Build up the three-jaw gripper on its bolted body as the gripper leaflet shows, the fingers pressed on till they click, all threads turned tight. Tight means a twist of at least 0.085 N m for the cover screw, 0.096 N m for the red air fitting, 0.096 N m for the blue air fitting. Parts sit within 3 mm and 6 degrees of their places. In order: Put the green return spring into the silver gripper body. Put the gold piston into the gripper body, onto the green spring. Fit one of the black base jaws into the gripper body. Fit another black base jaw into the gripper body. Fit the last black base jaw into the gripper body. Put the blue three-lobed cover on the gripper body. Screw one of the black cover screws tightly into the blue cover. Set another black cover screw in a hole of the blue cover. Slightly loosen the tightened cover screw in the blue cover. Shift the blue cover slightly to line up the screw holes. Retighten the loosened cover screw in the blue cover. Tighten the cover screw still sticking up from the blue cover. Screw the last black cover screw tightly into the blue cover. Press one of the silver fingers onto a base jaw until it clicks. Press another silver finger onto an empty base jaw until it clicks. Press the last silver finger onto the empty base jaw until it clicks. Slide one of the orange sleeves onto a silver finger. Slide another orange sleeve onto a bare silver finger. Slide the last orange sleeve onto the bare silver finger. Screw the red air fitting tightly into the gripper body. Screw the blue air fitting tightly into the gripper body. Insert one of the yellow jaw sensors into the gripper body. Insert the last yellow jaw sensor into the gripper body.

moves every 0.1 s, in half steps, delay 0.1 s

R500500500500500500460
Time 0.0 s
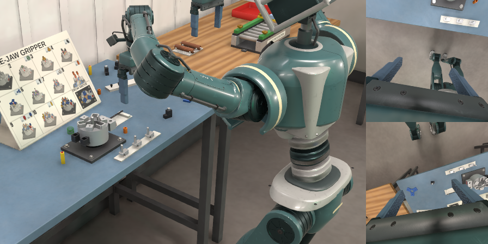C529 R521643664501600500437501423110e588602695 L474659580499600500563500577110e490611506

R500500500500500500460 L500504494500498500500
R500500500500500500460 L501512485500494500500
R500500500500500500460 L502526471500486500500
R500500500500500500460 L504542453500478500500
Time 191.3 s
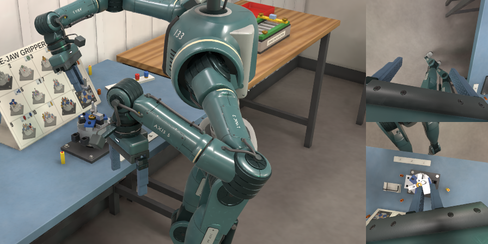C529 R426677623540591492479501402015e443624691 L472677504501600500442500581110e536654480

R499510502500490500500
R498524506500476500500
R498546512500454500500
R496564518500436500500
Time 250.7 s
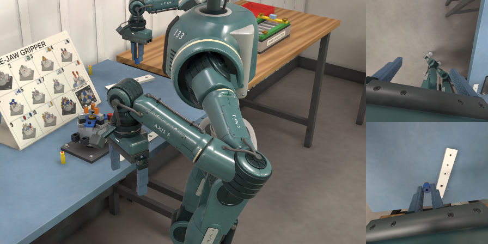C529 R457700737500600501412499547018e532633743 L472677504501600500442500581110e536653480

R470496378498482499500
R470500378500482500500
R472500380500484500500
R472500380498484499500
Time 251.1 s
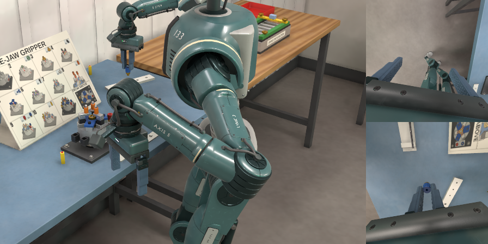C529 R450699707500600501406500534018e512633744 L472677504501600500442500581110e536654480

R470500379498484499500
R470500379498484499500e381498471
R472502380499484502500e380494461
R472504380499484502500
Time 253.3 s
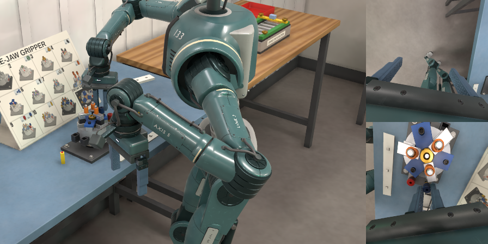C529 R436709648500600500400500507018e459639719 L472677504501600500442500581110e536653480

R498510499
R498514499
R499500502
hold
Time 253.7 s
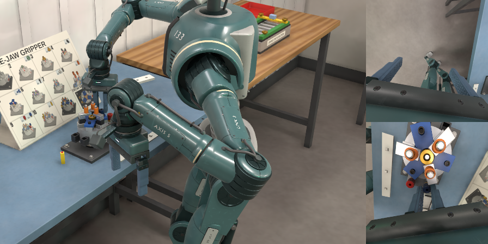C529 R436710648500600500400500507018e459639718 L472677504501600500442500581110e536654480

hold
hold
hold
hold
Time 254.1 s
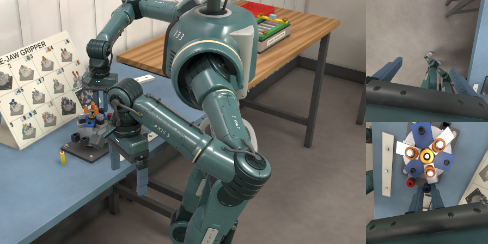C529 R436709648500600500400500507018e459638719 L472677504501600500442500581110e536654480

L500502500
R503500499
R503502499
R502502501
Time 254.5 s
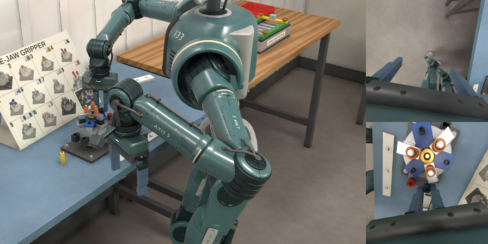C529 R436709648500600500400500507018e459638719 L472677504501600500442500581110e536654480

hold
R499502502
R499502504500500500500
R497500503
R498500499
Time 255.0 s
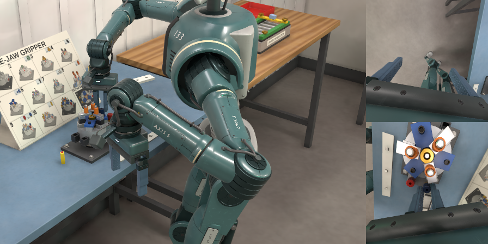C529 R436709648500600499400500507018e459638719 L472677504501600500442500581110e536654480

hold
R497500497
R499500497
R499500496
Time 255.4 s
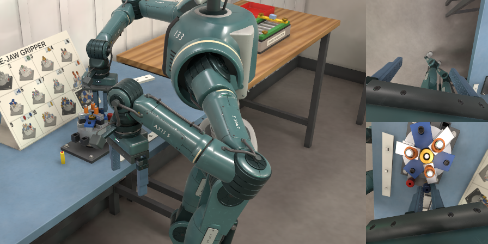C529 R436709648500600500400500507018e459638719 L472677504501600500442500581110e536654480

R501500496
R503500499
R504500501
hold
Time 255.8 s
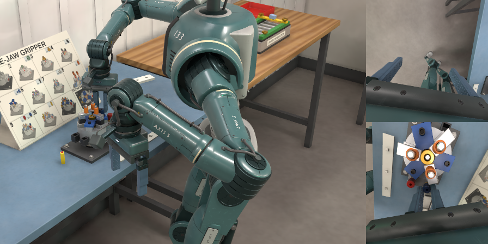C529 R436709648500600500400500507018e459638718 L472677504501600500442500581110e536654480

R501500503
R501500503
R499500502
hold
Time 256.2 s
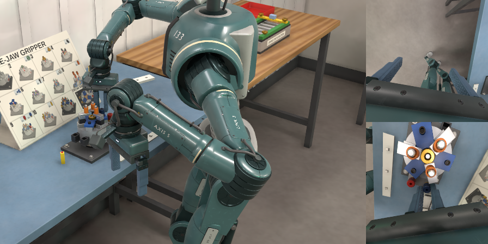C529 R436709648500600499400500507018e459638719 L472677504501600500442500581110e536654480

R498502499
R500504500
R500506500
R500508500
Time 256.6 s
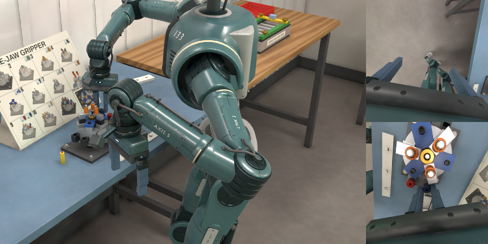C529 R436710648500600500400500507018e459639719 L472677504501600500442500581110e536654480

R500506500
hold
hold
R501504498500546500500
R501502498500586500500
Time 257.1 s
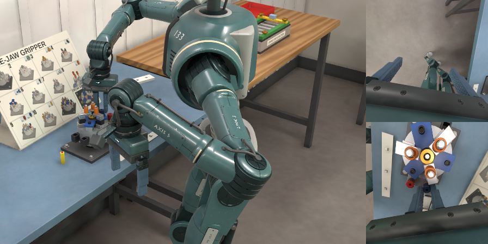C529 R436710648500600500402500520018e459639719 L472677504501600500442500581110e536654480

R501500498501564498500
R501500498501524498500
R501500498500504500500
hold
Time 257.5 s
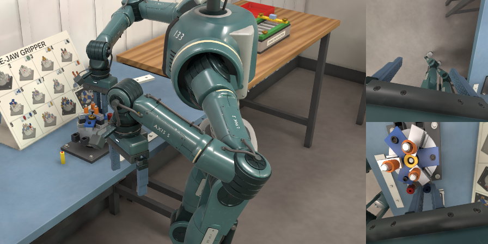C529 R436710648500600500412500547018e459640718 L472677504501600500442500581110e536654480

R501502498500500500510
R500506494
R498510487497500501500
R499506485
R501500490
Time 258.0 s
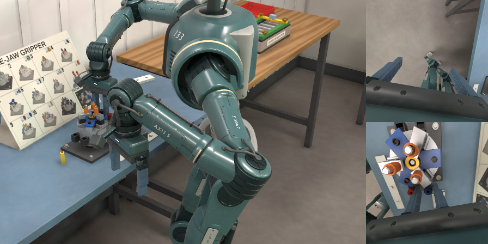C529 R436711646500600500412500547028e458641717 L472677504501600500442500581110e536654480

R509500510500500500492
R517500525
R507500528
R497500516
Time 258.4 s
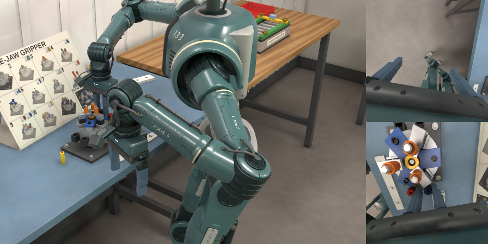C529 R436711648499600499412499547021e460641719 L472677504501600500442500581110e536654480

R484500492e488492487
R478498473
R488498473
R507498486
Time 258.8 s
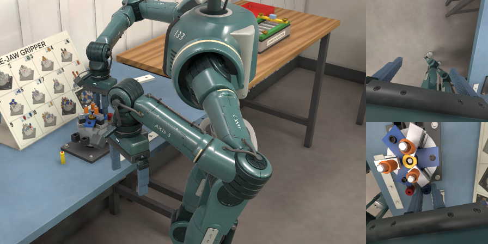C529 R435711646501600500412501547020e457640717 L472677504501600500442500581110e536654480

R520500509
R524500527
R514500528
R495500513
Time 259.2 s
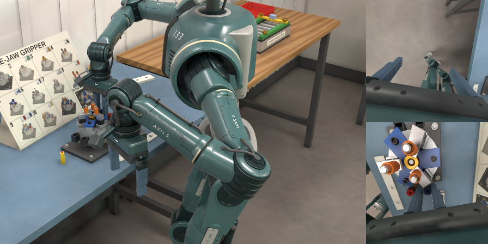C529 R437711648499600499412499547020e460640719 L472677504501600500442500581110e536654480

R482500492
R478500473
R488500473
R505498485
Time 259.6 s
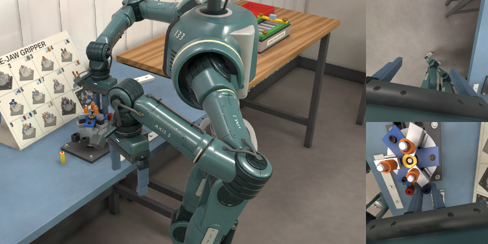C529 R435711647501600499412501547020e459641718 L473677504500600500442500581110e536654480

R520500509
R524500527
R514500528
R495500513
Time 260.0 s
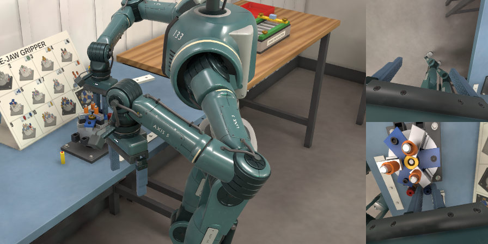C529 R437711649499600499412500547020e461641720 L472677504501600500442500581110e536654480

R482500492
R478500473
R488498473
R505498485
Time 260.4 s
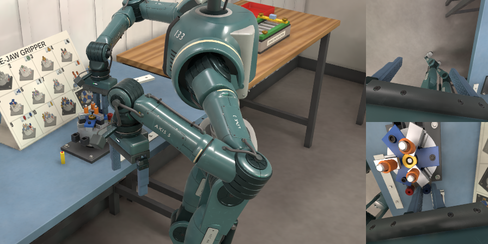C529 R435711647501600499412501547020e459641718 L473677504500600500442500581110e536654480

R520500509
R525500526
R512500525
R495500515
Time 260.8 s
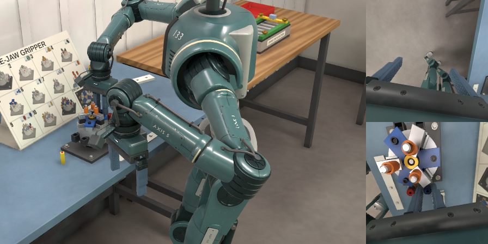C529 R437711648499600499412499547021e460641719 L472677504501600500442500581110e536654480

R482500492
R478500473
R488500473e479498476
R506498487e491496489
